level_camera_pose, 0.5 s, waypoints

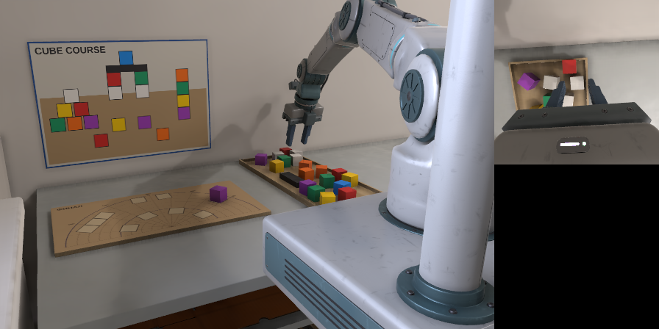R 149 315 1298, -14 95 28, 89 0 45, 44. Base. Camera 382, 0 29 96, 100 1 0
R537579574486595528589500545044 B500500500

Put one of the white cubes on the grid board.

R537588575
